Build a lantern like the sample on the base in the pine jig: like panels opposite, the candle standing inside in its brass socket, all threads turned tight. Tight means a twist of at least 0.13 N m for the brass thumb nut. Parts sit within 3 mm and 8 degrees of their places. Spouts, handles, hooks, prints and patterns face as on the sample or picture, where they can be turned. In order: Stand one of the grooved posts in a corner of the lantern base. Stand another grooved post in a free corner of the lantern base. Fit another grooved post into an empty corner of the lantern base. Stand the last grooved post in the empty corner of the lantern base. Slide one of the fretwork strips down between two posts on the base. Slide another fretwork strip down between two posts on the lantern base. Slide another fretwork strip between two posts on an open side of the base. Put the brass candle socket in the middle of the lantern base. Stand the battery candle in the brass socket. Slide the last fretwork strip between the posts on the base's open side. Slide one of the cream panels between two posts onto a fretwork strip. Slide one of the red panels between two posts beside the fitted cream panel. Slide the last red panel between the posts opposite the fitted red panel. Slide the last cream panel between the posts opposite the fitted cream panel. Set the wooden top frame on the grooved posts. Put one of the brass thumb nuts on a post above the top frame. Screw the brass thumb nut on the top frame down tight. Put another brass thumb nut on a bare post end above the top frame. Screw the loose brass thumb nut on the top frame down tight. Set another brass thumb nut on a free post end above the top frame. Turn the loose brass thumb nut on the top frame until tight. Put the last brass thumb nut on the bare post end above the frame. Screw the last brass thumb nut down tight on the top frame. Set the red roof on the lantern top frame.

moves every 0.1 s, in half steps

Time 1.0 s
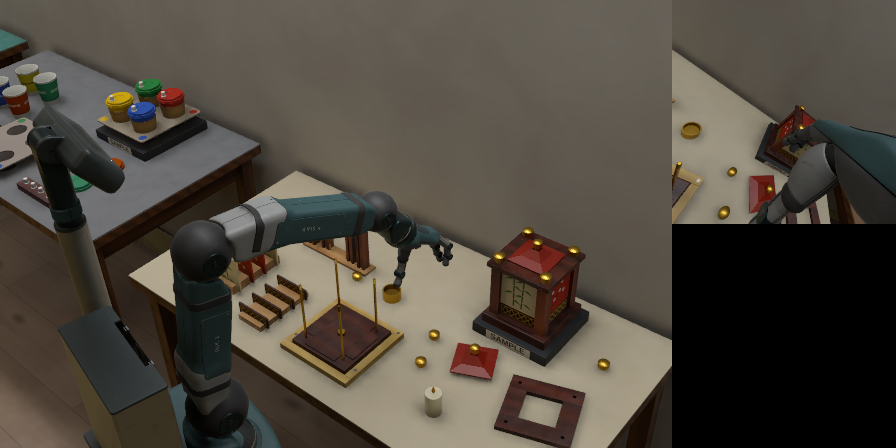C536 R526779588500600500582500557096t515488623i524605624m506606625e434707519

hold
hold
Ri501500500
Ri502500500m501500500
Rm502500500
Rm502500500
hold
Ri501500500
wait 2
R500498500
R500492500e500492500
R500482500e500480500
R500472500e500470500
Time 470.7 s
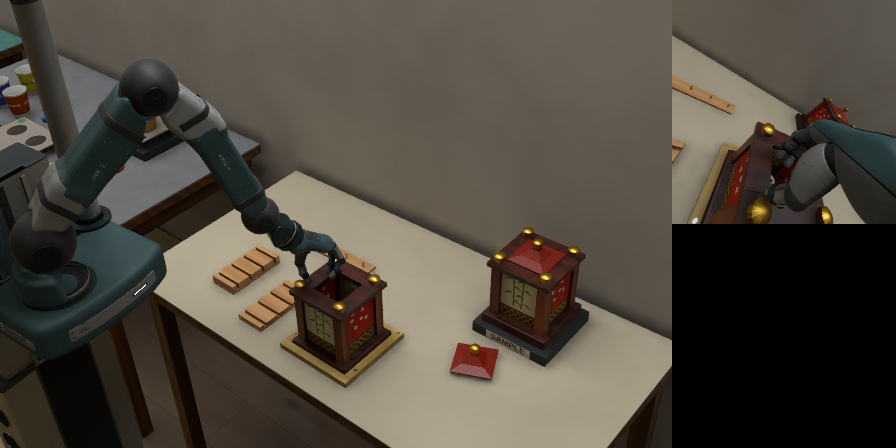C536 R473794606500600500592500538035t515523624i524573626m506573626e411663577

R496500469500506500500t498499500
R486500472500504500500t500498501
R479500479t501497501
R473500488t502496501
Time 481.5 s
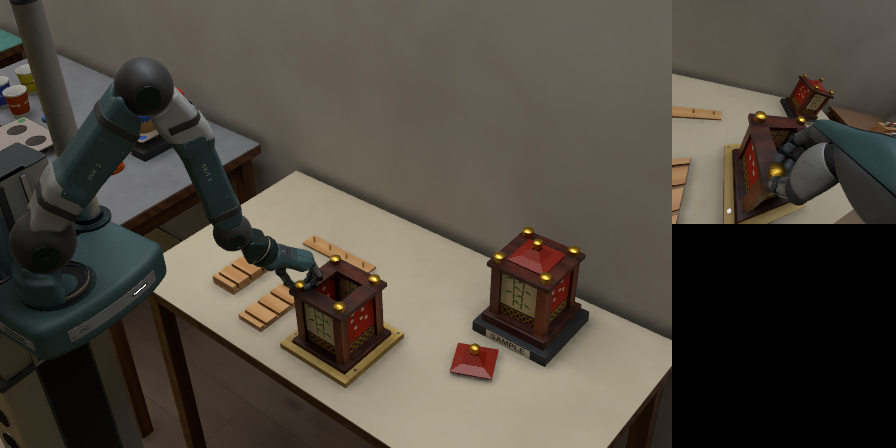C536 R462795601500597526600499503016t515533624i524564625m506563624e410661574

R499500494538544500500t502514496i498492498m500495499
R499500496526528500500t501505498i499497499m500498499
R500498498508508499500t500499500i500501500m500501500
R501498504484482500500t500498500i500503500m500503500
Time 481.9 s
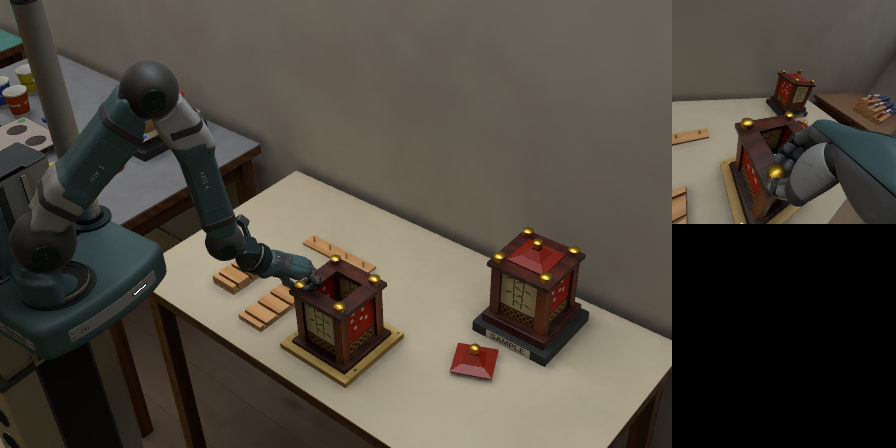C536 R462795601505592538599499488019t515530624i524565626m506563624e412662574

R501498506465462501500t500496500i500505500m500506501
R501498508460452500500t500492500i500507500m500508501
R501500508462452497500i500504500m500504501
R501500506467452493500t500496500
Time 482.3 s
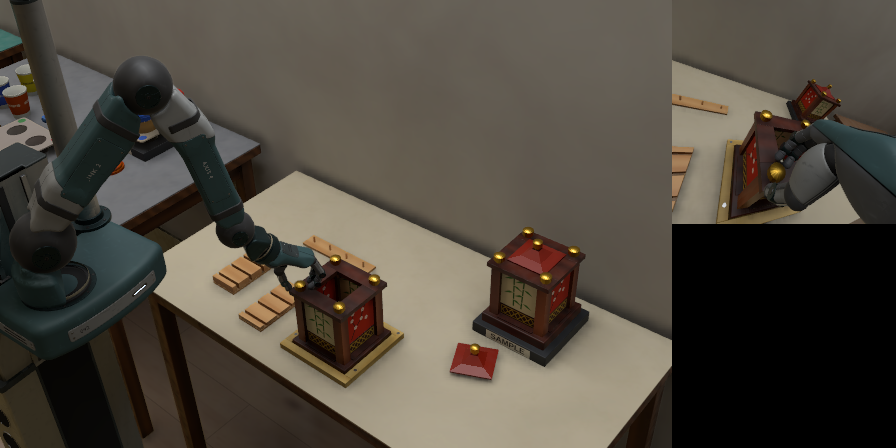C536 R462795601498599511598499522033t515523624i524571626m506571625e409660575

R499500506467452491500
R497500506469454489500m500501500
R495500505472454486500m500501500
R495500505472454482500
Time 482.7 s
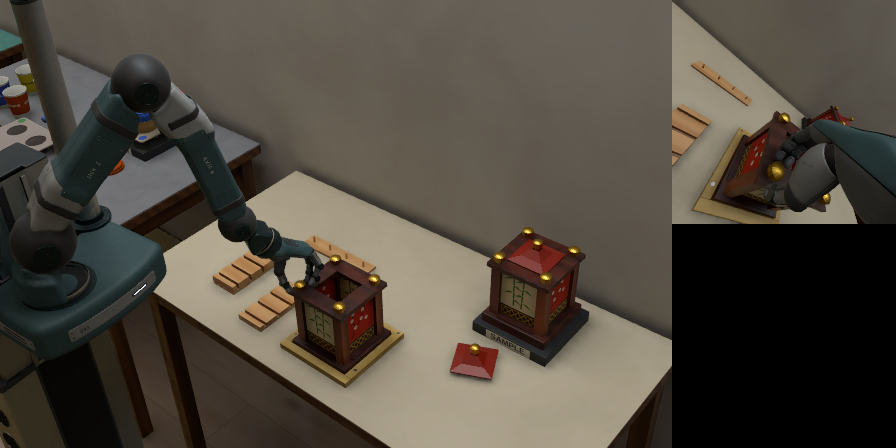C536 R462795601507599490584499554033t515522624i524571626m506571625e408660576

R493500505473452480500t500506500i499493500m500494500
R493500505471452476500t500511500i499488500m500489500
R493500503473454474500t500503500i500497500m500498500
R494500501484472482500t501506499i499497499m500499499
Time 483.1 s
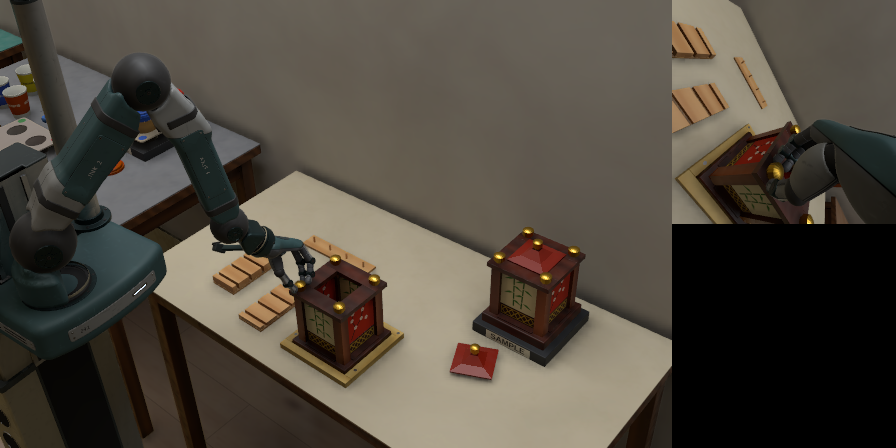C536 R462795602527594477564500577020t515529624i524565626m506564625e408660578

R496500499497494495500t502514495i499493497m500496497
R502500498512520512500t503525490i498487495m499489495
R507500497521538523500t502519493i498489496m499491496
R507498497527546526500t502516495i498489497m500492498
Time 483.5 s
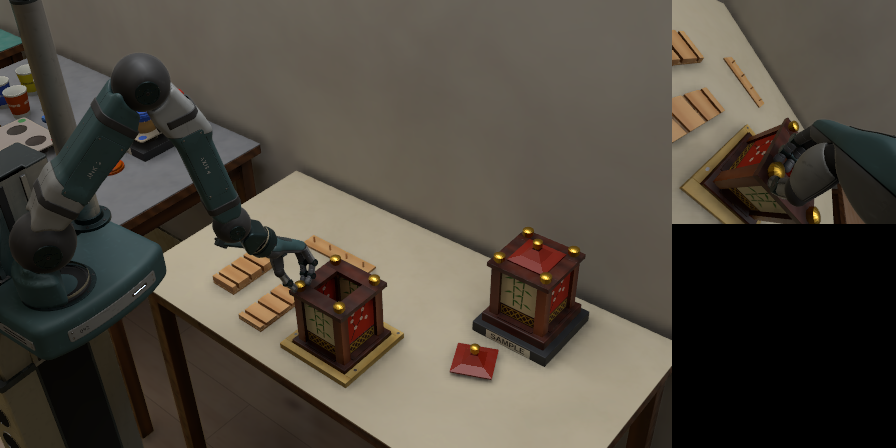C536 R462795602517597482574500567016t516533623i523565625m506564623e408660577

R505498497525544522500
R504500499516528512500t501516495
hold
hold
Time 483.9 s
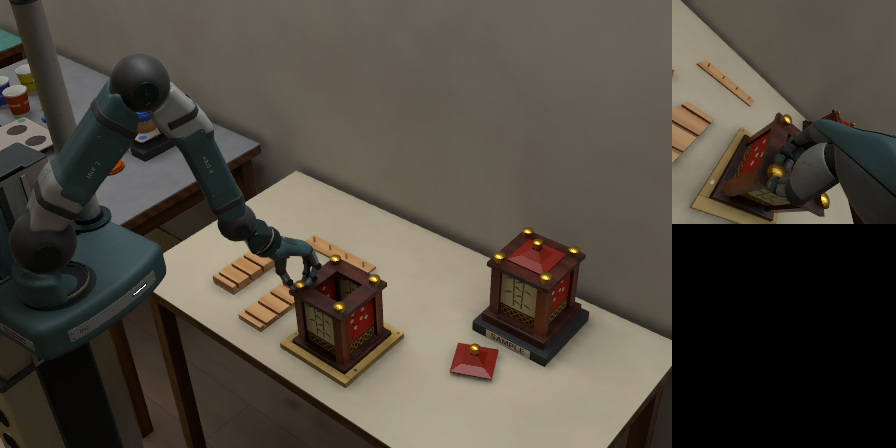C536 R462795602507599490584500554016t516532623i523564625m506563624e408660576

R501500496511520506500t501517494i499490497
R503500494524540514500
R503502494530548514500
R501500494531546511500t501520493i498488496m499492497
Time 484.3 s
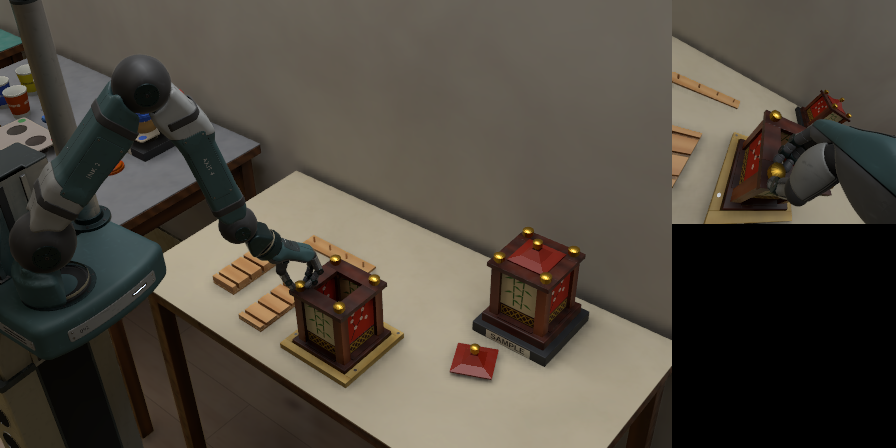C536 R462795601498600506596500529016t516532623i524564625m506563624e409660575

R499500494533546507500t502523491i498487496m499491497
R499500494536548505500t501521492
R499500492538548501500t502523491
R497500492538544500500t501515495i499491497m500494498
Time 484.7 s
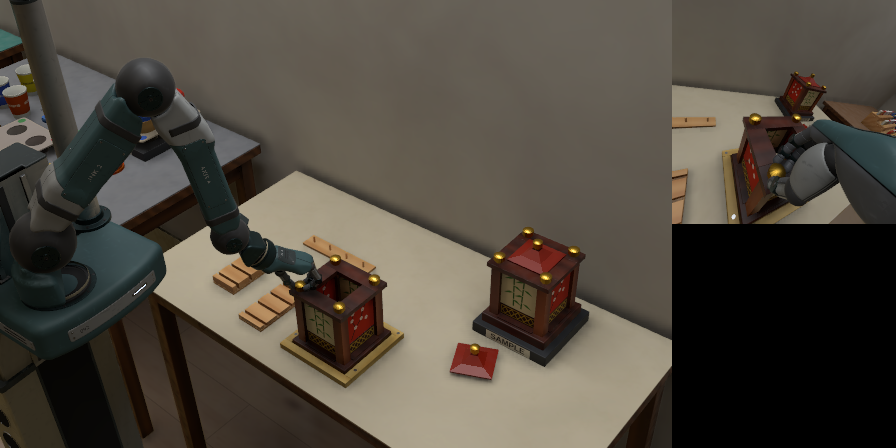C536 R462795601502595532600499495016t516532623i524564626m506563624e410661574

R499500496526528500500t500505498i499497499m500498499
R500500498508510499500t500499500i500501500m500501500
R502498502486484500500t500498500i499503500m500504500
R501498506465462501500t500496500i500505500m500506501
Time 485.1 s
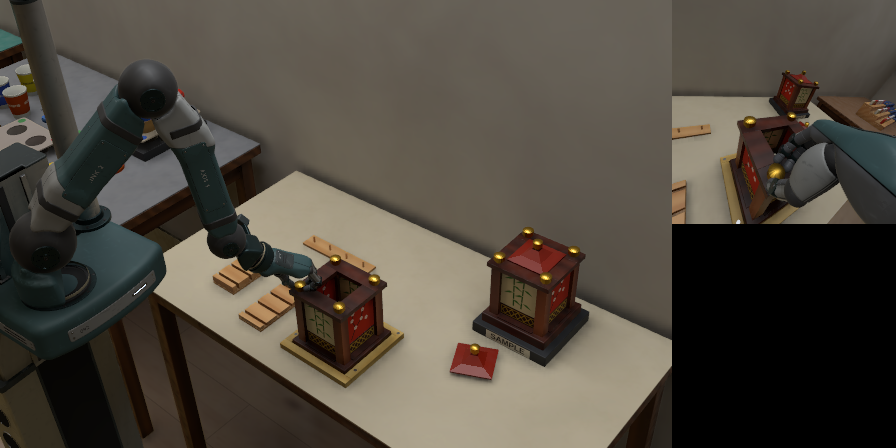C536 R462795601504593536600499491020t516530624i524566626m506564624e411662574

R501498508460452500500t499494500i500507499m500506501
R501500508462450497500t499494500i500504499
R501500508465452493500i500502500m501503501
R499500506467452491500t500498501
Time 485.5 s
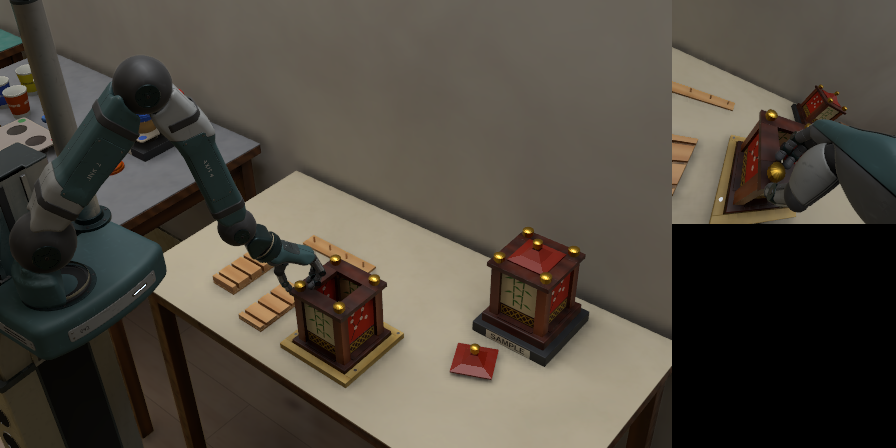C536 R462795601498600508596500526032t515524624i524571625m506570625e409660575

R497500506469454487500
R495500505472454486500
R495500505472454484500
R495500505473452480500t500507500i500494500m500494500
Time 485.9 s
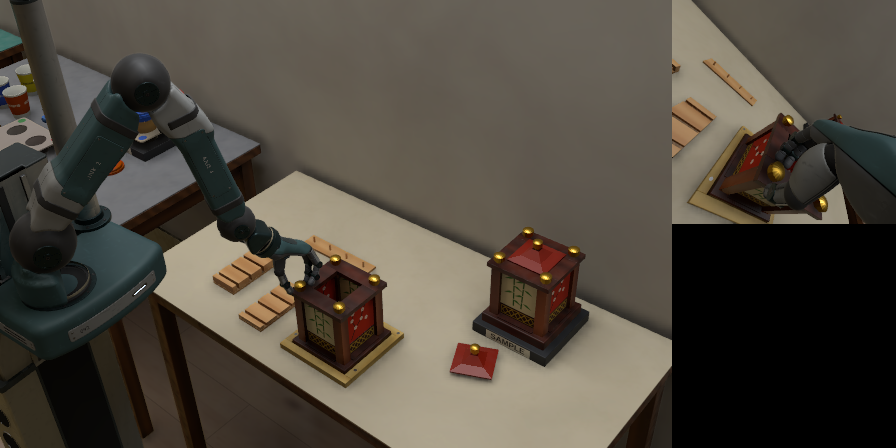C536 R462795601511598485579500561033t515523625i524571625m507571625e408660576

R493500505471452474500t500504499i500497500m500499500
R492500503474454472500t501513497i499494499m500494499
R494500501484472484500t500504500i500495500m500495500
R498500500496494497500i500498500
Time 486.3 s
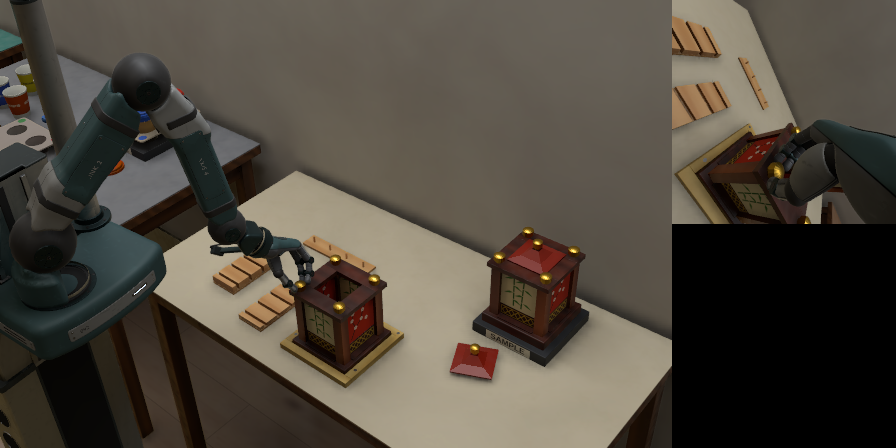C536 R462795602531592476561500579019t516531623i524567625m507566625e408661578

R502500500507514509500t500502499i500497499m500498499
R504500499514526516500t501515495i499492498m499494497
R505500497517532519500t503525490i498487496m499489495
R505500497518532517500t503526489i498487496m499489495
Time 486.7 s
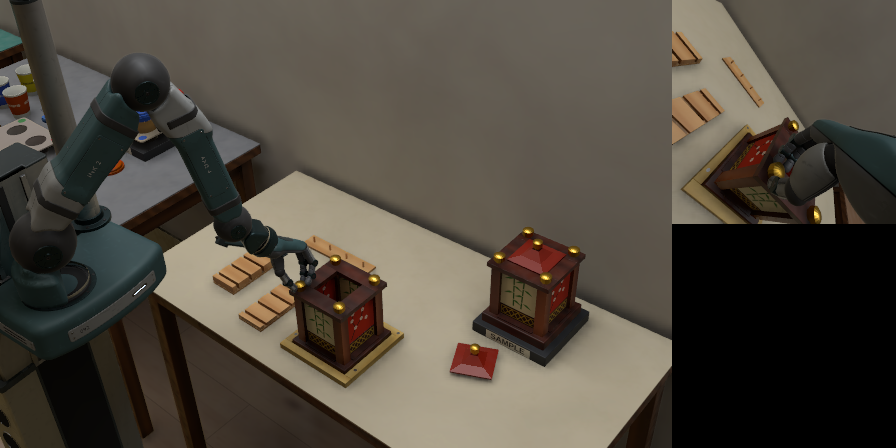C536 R462795602518596481572500569016t516533623i524565625m506564624e408660577

R505500497518532515500t503526489i498485495m500487495
R505500497518532513500
R505500497518532513500
R503500496519532511500t502526489
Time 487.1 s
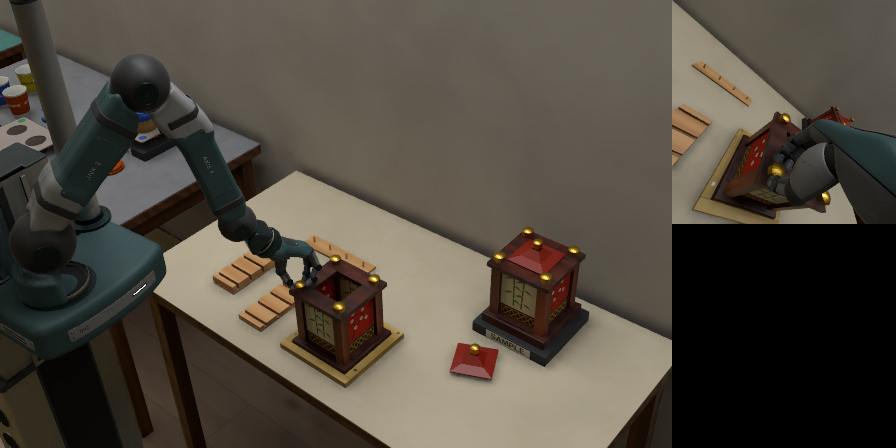C536 R462795601504600493588500548015t516533623i524564625m507563624e408660576

R503500496519532509500
R503500496519532509500
R501500496521532507500
R501500496521532507500
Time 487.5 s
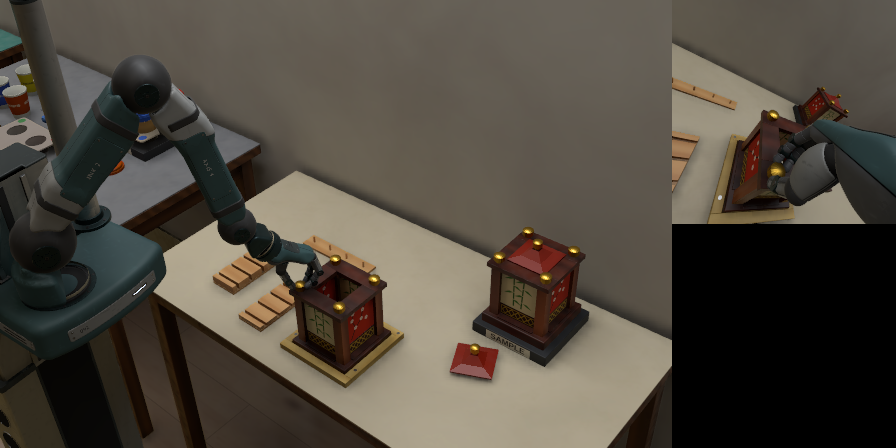C536 R462795601498600508596499526015t516533623i525564625m507563624e409660575

R501500496521530505500
R501500496522530503500
R499500496524532503500
R499500496526532502500
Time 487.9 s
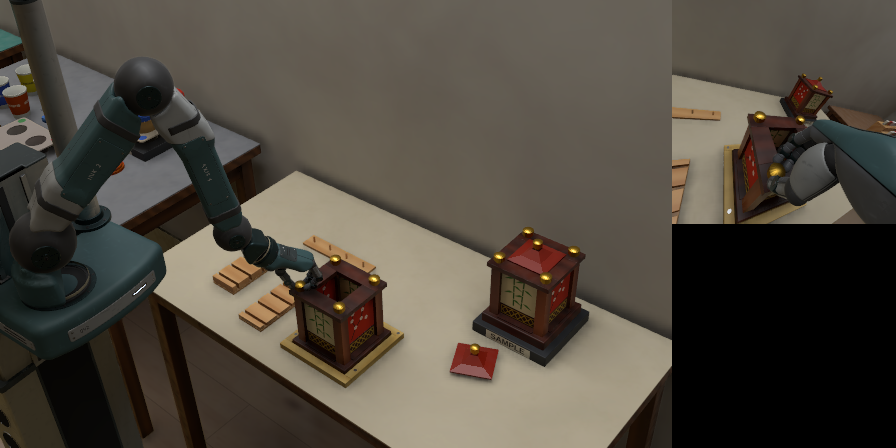C536 R462795601499597525600500504015t516533623i525564625m506563624e410661574

R499500496526530500500
R499500496524528499500
R498500498518518501500
R500500500508508499500t504527489m499488496
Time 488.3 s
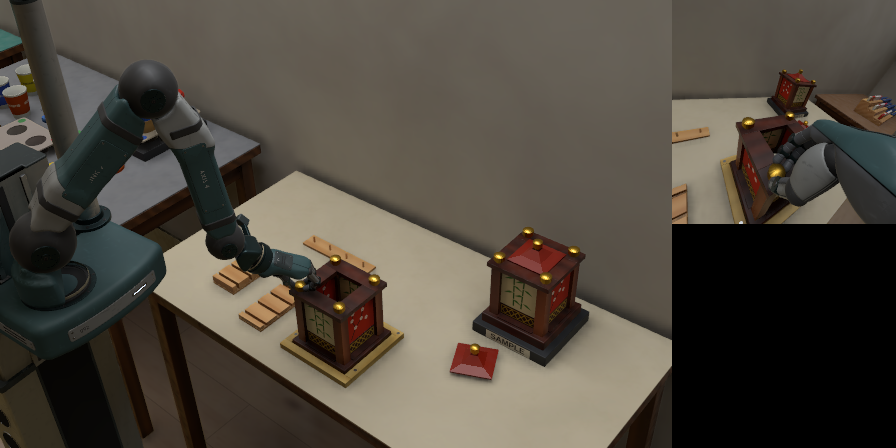C536 R462795601505592539599500487015t514533623i525564625m507563624e412662574

hold
hold
Rt506528488
R500500500
hold
hold
R500500500500500500500
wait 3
Rt504517494i498492497m500493497
R500500500500500502500t501503500i500499500m500499500
Rt500498500i500502500m500502500
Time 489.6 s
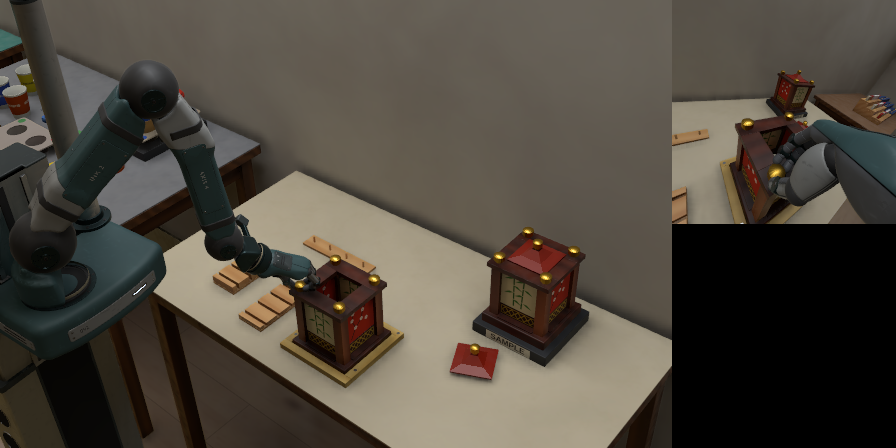C536 R462795601506592539599499487016t514532624i525563625m506563625e412662574

R500500500t500497500i500504500m500504500
Rt500493500i500507500m500508500
Rt501492500i499507500
Rt501494500i499503500
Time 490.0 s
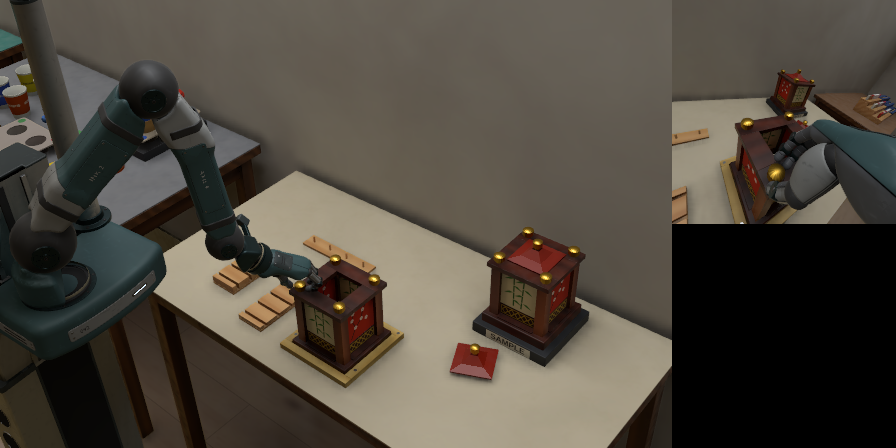C536 R462795601505592539599500487030t514525624i525570625m506570625e412662574

R500500500496496499500t501498500m500501500
R501500504482480501500
R503500507467464501500
R503498507464456499500
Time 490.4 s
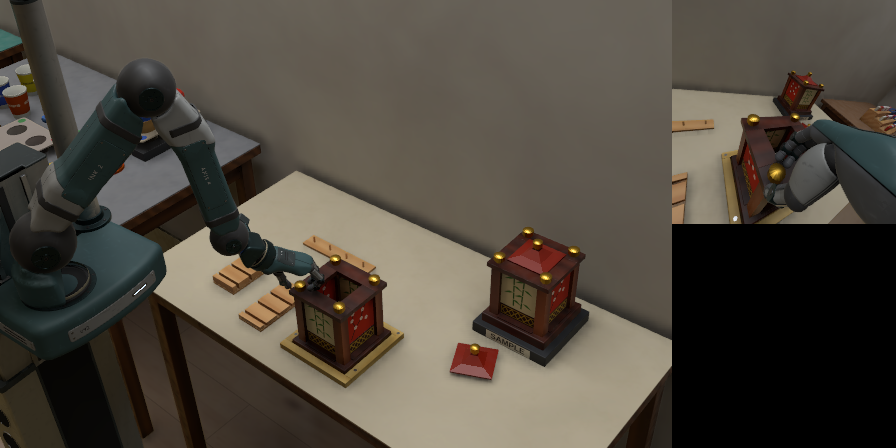C536 R462795601501595531600500496033t515523624i524571625m506571625e410661574

R501500506464454497500
R499500506465452493500
R497500506467452491500
R497498506469452487500
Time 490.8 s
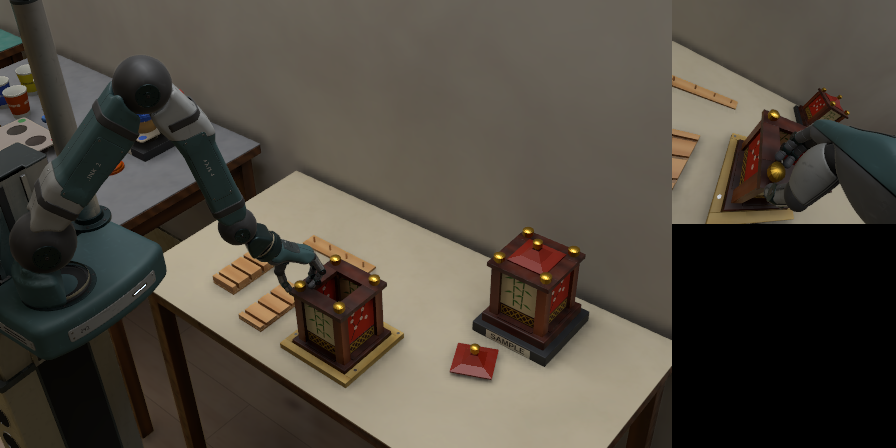C536 R462796601499600502594500535033t515523624i524571625m506571625e409660575

R497500506472454486500
R495500505472454482500
R495500505473452480500t500505500i500495500m500495500
R493500505471452476500t500511500i500489500m500489500
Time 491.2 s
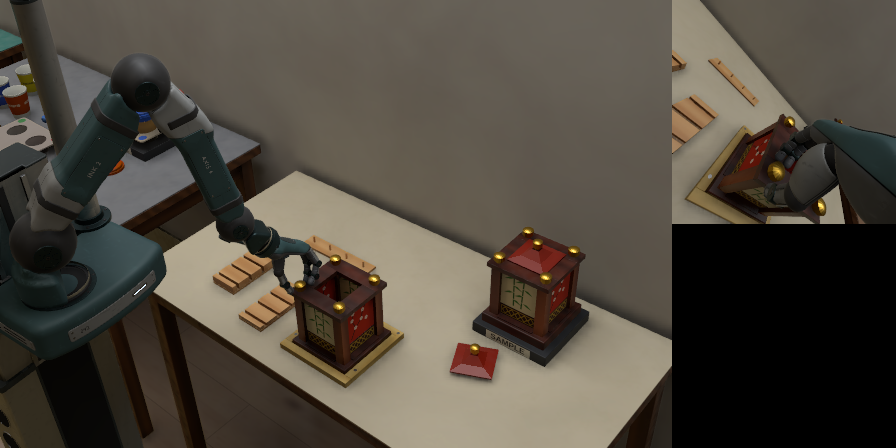C536 R462795601515598483577500564031t515524624i524570625m506570625e408660577

R492500503473454474500t500502500i500499500m500499500
R494500501484472482500t501510497i499496498m500496498
R498500500497494495500t502519493i498491496m500493496
R502500500507512509500t503527490i498486496m499487495
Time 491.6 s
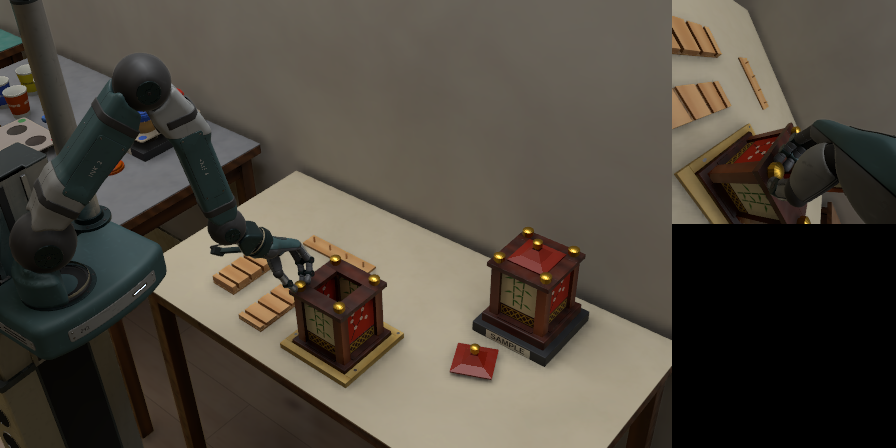C536 R462795602530592476561500579018t516532623i523565625m506565624e408661578

R504498499514526516500t502524491
R504498499517532519500t502525490i498486496
R504500499520532517500t503526490i498485495m500489496
R505500497518532515500m500488496
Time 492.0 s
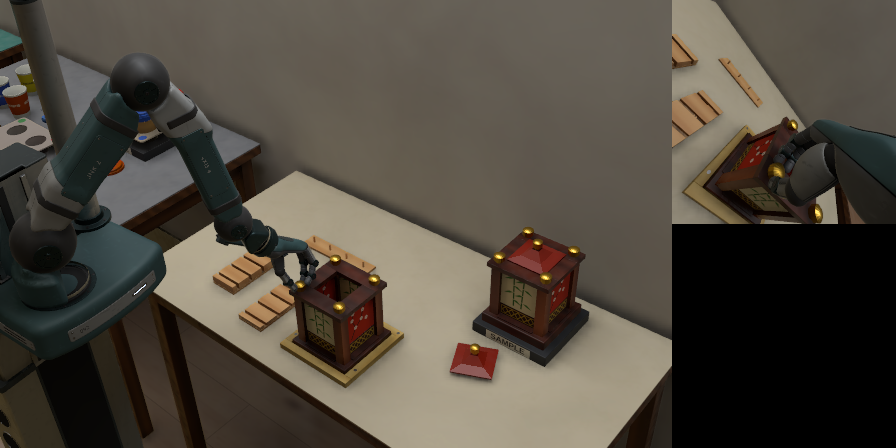C536 R462795602515597483576500565015t514533623i523564625m506563624e408660577

R505500497518532515500t505526489
R505500497518532513500
R503500494519532511500
R503502494519532509500
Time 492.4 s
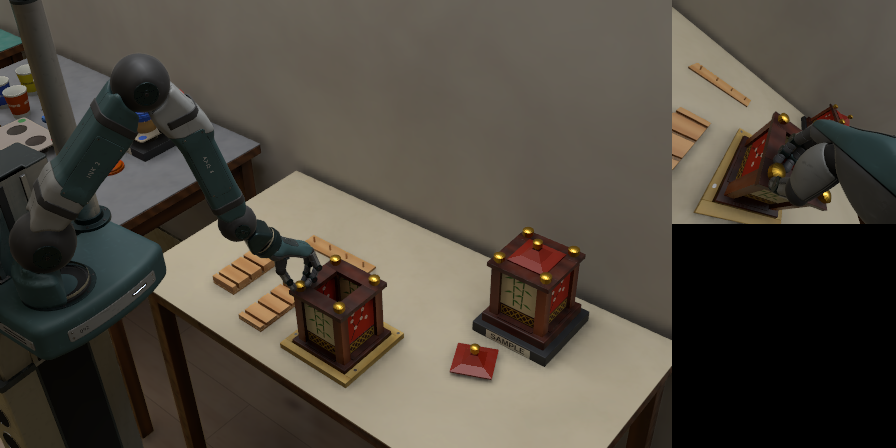C536 R462795602503600495589500546015t514533623i524563625m506563624e408660576

R503502494519532509500
R503500494521532507500
R503502494521532507500
R501502494521532505500
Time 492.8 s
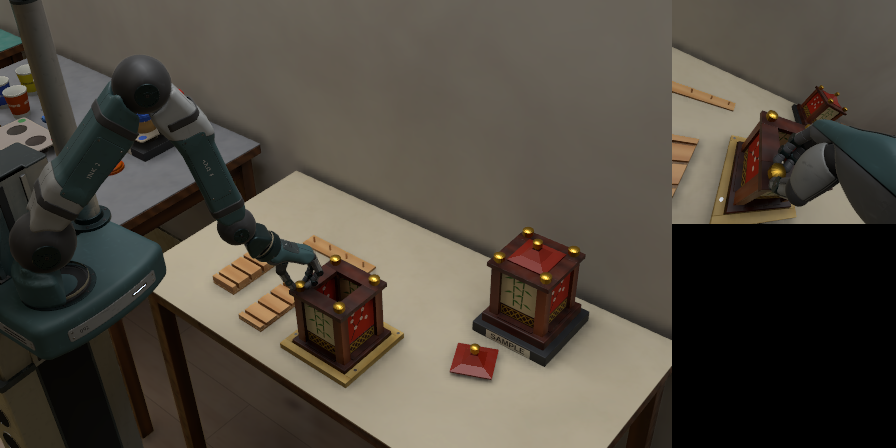C536 R462795602498599510597500524015t513533623i524563625m506563624e409660575

R501500494524532503500
R501500494524532503500
R499500494526532502500t508527489
R499502492526532500500
